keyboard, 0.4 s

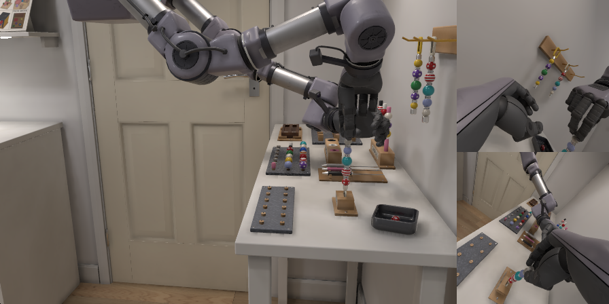R 230 178 820, 1 100 -1, 19 0 98, 8, tips 15 35 125, 21 57 126, 5 58 125, -11 40 66, -27 38 59. L 297 196 917, -17 19 -97, -93 29 22, 21, tips 15 -29 125, 22 -65 126, 5 -65 125, -12 -65 122, -32 -65 109. Base. Camera 338, -1 25 97, 100 2 0

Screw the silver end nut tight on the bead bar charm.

R> x8 thumb 1 5 -1 index 0 -2 -1 middle 0 -2 -1 L> x1
